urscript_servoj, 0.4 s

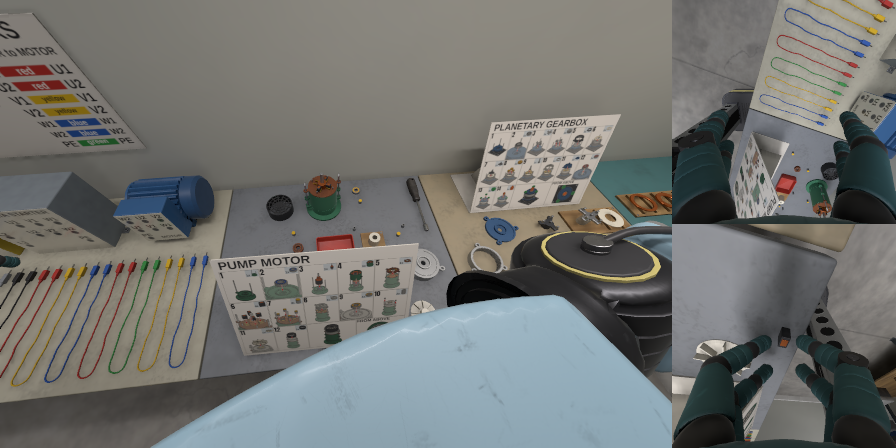R joints 58 115 -144 127 -112 11 12, 47 -334 27, 4 35 -94, -99 11 0, 24, tips 19 -20 131, 19 20 131, -19 21 131, -19 -21 131. L joints 136 82 -123 112 -80 100 29, 399 382 354, 0 0 -100, 100 0 0, 112, tips 19 66 131, 19 -66 131, -19 -66 131, -19 66 131. Torso joints 849. Base. Head -26 57. Camera 115 -31 685, 49 -23 -84, -43 -90 0
servoj([1.0058, 1.9996, -2.5076, 2.2213, -1.9535, 0.1965, 0.2126]) # right
rq_move(199) # right
set_thumb([0.019, -0.020, 0.131]) # right
set_index([0.019, 0.020, 0.131]) # right
set_middle([-0.019, 0.021, 0.131]) # right
set_ring([-0.019, -0.021, 0.131]) # right
servoj([2.3742, 1.4354, -2.1495, 1.9618, -1.3947, 1.7373, 0.5113]) # left
rq_move(0) # left
set_thumb([0.019, 0.066, 0.131]) # left
set_index([0.019, -0.066, 0.131]) # left
set_middle([-0.019, -0.066, 0.131]) # left
set_ring([-0.019, 0.066, 0.131]) # left
set_torso([0.849])
set_base([0.000, 0.000, 0.0000])
set_head([-0.4496, 0.9997])

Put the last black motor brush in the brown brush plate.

servoj([1.0174, 1.9931, -2.5195, 2.2194, -2.0256, 0.1983, 0.2840]) # right
rq_move(200) # right
servoj([2.3745, 1.4336, -2.1493, 1.9612, -1.3939, 1.7377, 0.5120]) # left
set_base([0.000, 0.000, -0.0001])
set_head([-0.4473, 0.9997])
